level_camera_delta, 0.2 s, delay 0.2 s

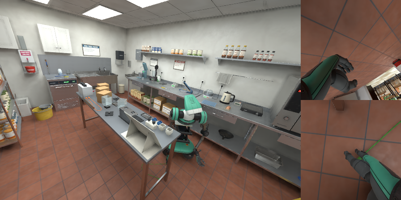R 510 1598 1303, 81 59 5, -54 77 -34, 49, tips 69 87 87, 34 144 96, 6 158 97, -23 148 93, -50 124 82. L 956 1466 1161, 41 -7 -91, -1 -100 7, 30, tips 15 -24 124, 21 -69 125, 4 -70 125, -12 -70 122, -28 -72 109. Base. Camera 1679, 4 38 92, 100 -9 0

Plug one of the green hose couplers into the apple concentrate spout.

R501499502501500498498t500500500i500502497m496497504r500500500l500500500 L500500500t500500500i500500500m500500500r500499500l500500500 B485505507
